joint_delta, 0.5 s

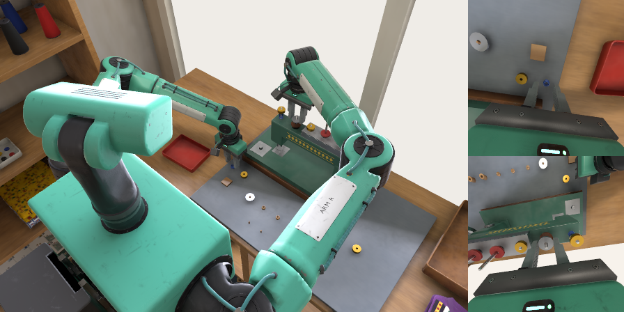R joints 94 0 -93 60 -85 89 -122, 681 78 261, 0 0 -100, -2 100 0, 31. L joints 82 47 -108 106 77 -69 63, 532 239 51, -1 1 -100, -1 100 1, 30. Torso joints 736. Base. Camera -33 -382 1068, 44 47 -76, 68 -73 -6

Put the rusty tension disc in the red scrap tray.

R519500511497511519498469 L595524545549590409495514 B500500500
